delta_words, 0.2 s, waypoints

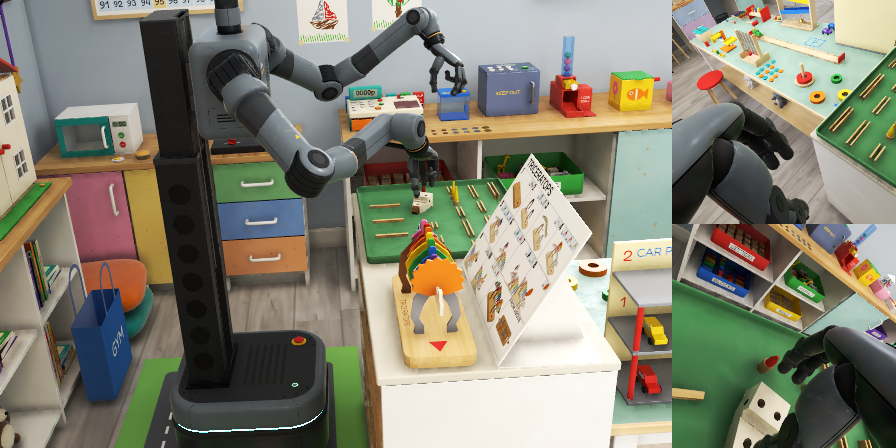R 194 748 1929, 6 100 -5, 44 2 90, 70, tips 17 4 124, 28 90 125, 6 90 125, -13 40 67. L 295 559 2235, -22 95 -24, -92 -12 36, 42, tips 17 -17 124, 26 -76 125, 6 -76 124, -13 -40 66. Base. Camera 814, -2 40 92, 100 6 0

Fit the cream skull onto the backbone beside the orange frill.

R right 0 tipnear 1 cw 14 tipright 1 open 1t500499500i500500500m500500500r500500500 L right 0 close 1t500500500i501500500m500500500r500500500 B500500500
